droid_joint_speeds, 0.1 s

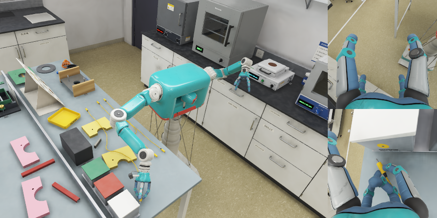R joints 43 86 -48 85 -129 55 65, 553 -655 36, 54 -45 -71, -55 45 -70, 67, tips 0 -98 105, 9 0 124, 0 -17 79, -11 0 125. L joints -26 57 71 127 -57 94 -89, 240 448 189, 51 -59 -62, -43 -80 40, 126, tips 0 73 123, 73 0 123, 0 -73 123, -73 0 123. Torso joints 369. Base. Camera 1181 -1077 1214, -61 50 -61, 58 81 8

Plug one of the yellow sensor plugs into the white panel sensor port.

[0.04, 0.03, 0.03, 0.12, 0.00, 0.13, 0.05, 0.47, 0.000, 0.000, 0.000, -0.011, 0.000, 0.001, 0.000, 0.000, 0.000, 0.022, 0.000, -0.005, 0.00, 0.02, 0.00, 0.00, 0.01, 0.00, 0.01, 0.00, 0.000, 0.000, 0.000, 0.000, 0.000, 0.000, 0.000, 0.000, 0.000, 0.000, 0.000, 0.000, -0.004, 0.000, 0.000, 0.00]
